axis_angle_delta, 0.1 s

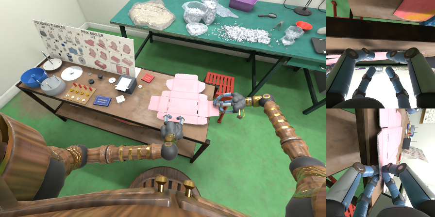R 677 -271 44, 10 88 -46, 74 25 62, 4, tips 0 -11 175, 12 2 176, 2 12 176, -10 0 176. L 502 -1 47, 82 -2 -58, -39 72 -58, 48, tips 0 34 179, 33 0 179, 0 -34 179, -34 0 179. Base. Camera 103 8 855, 51 8 -85, 14 -99 0

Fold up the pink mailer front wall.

right position: 0.0 0.4 3.1; rotation: 0.99 -0.16 0.00 1.6; gripper: 0.0; thumb: 0.0 0.8 -0.4; index: -1.5 -0.2 -0.9; middle: -0.2 -1.5 -0.9; ring: 1.6 0.0 -1.0
left position: 0.0 0.0 0.0; gripper: 4.8; thumb: 0.0 0.0 0.0; middle: 0.0 0.0 0.0; ring: 0.0 0.0 0.0
base: 0.0 0.0 0.0
